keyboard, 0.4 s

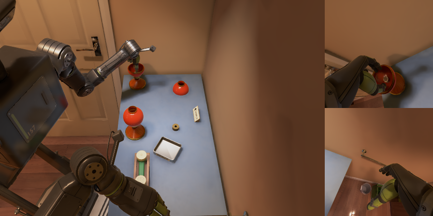R -44 666 241, 0 100 0, 96 0 -29, 96, tips 15 -12 123, 21 106 124, 4 106 125, -13 107 122, -28 104 102. L -140 909 1114, 0 100 1, 16 1 -99, 41, tips 15 -19 124, 24 -75 125, 6 -75 125, -10 -40 64, -22 -39 59. Base. Camera 1054, 1 75 66, 100 -1 0

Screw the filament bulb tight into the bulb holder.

L> f1 q4 ring 0 0 1 little 1 0 1
